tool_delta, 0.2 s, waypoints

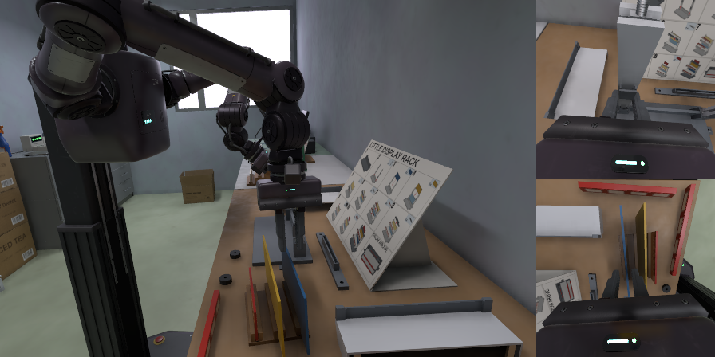R 30 264 501, 1 100 -10, -99 0 -12, 22. L 48 260 941, 74 67 3, 3 0 -100, 24. Base. Camera 416, -1 26 96, 100 5 0

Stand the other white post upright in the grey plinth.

R500499505 L498500502500500500477 B500500500
